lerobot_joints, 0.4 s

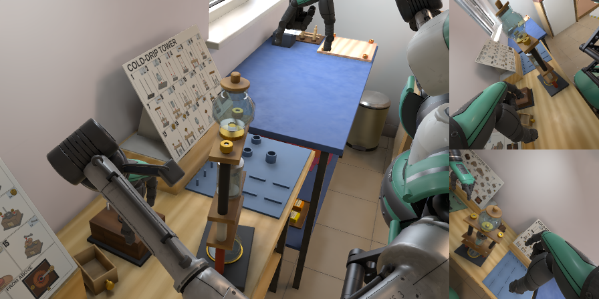R joints 150 54 -89 118 109 -90 55, 353 -116 1297, 3 1 -100, 97 23 3, 59, tips 15 -3 124, 15 96 125, 6 44 74, -10 40 66, -21 39 59. L joints 92 67 -68 87 119 -88 -54, 490 297 1099, 0 0 -100, -21 98 0, 50, tips 15 -2 124, 15 -91 125, 6 -43 75, -10 -40 66, -22 -39 59. Torso joints 269. Base. Camera 186 704 1565, 31 -78 -55, -92 -40 4
{"right_j1.pos": 150.0, "right_j2.pos": 53.6, "right_j3.pos": -89.4, "right_j4.pos": 117.8, "right_j5.pos": 108.8, "right_j6.pos": -90.1, "right_j7.pos": 55.0, "right_grip.pos": 61, "right_thumb_x.pos": 14.9, "right_thumb_y.pos": -3.4, "right_thumb_z.pos": 124.4, "right_index_x.pos": 15.2, "right_index_y.pos": 96.5, "right_index_z.pos": 125.2, "right_middle_x.pos": 6.4, "right_middle_y.pos": 44.0, "right_middle_z.pos": 74.3, "right_ring_x.pos": -10.3, "right_ring_y.pos": 40.3, "right_ring_z.pos": 65.6, "right_little_x.pos": -21.3, "right_little_y.pos": 39.2, "right_little_z.pos": 59.3, "left_j1.pos": 92.3, "left_j2.pos": 66.6, "left_j3.pos": -68.4, "left_j4.pos": 86.7, "left_j5.pos": 118.5, "left_j6.pos": -87.5, "left_j7.pos": -54.2, "left_grip.pos": 52, "left_thumb_x.pos": 15.2, "left_thumb_y.pos": -2.2, "left_thumb_z.pos": 124.1, "left_index_x.pos": 15.4, "left_index_y.pos": -91.0, "left_index_z.pos": 125.3, "left_middle_x.pos": 6.3, "left_middle_y.pos": -43.3, "left_middle_z.pos": 74.6, "left_ring_x.pos": -9.8, "left_ring_y.pos": -40.2, "left_ring_z.pos": 65.9, "left_little_x.pos": -21.7, "left_little_y.pos": -39.1, "left_little_z.pos": 59.1, "t1.pos": 269.1, "forward.pos": 0.0, "left.pos": 0.0, "turn_left.pos": 0.0}

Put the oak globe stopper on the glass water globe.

{"right_j1.pos": 150.1, "right_j2.pos": 61.9, "right_j3.pos": -87.8, "right_j4.pos": 120.9, "right_j5.pos": 110.0, "right_j6.pos": -93.5, "right_j7.pos": 50.4, "right_grip.pos": 61, "right_thumb_x.pos": 15.0, "right_thumb_y.pos": -3.3, "right_thumb_z.pos": 124.4, "right_index_x.pos": 15.2, "right_index_y.pos": 96.7, "right_index_z.pos": 125.2, "right_middle_x.pos": 6.4, "right_middle_y.pos": 44.0, "right_middle_z.pos": 74.4, "right_ring_x.pos": -10.4, "right_ring_y.pos": 40.4, "right_ring_z.pos": 65.1, "right_little_x.pos": -21.6, "right_little_y.pos": 39.3, "right_little_z.pos": 58.6, "left_j1.pos": 92.2, "left_j2.pos": 66.6, "left_j3.pos": -68.5, "left_j4.pos": 86.6, "left_j5.pos": 118.5, "left_j6.pos": -87.5, "left_j7.pos": -54.3, "left_grip.pos": 52, "left_thumb_x.pos": 15.4, "left_thumb_y.pos": -2.4, "left_thumb_z.pos": 124.1, "left_index_x.pos": 15.3, "left_index_y.pos": -91.9, "left_index_z.pos": 125.3, "left_middle_x.pos": 6.3, "left_middle_y.pos": -43.3, "left_middle_z.pos": 73.8, "left_ring_x.pos": -9.9, "left_ring_y.pos": -40.5, "left_ring_z.pos": 66.3, "left_little_x.pos": -21.3, "left_little_y.pos": -39.4, "left_little_z.pos": 58.8, "t1.pos": 270.1, "forward.pos": -0.1, "left.pos": 0.0, "turn_left.pos": 0.0}
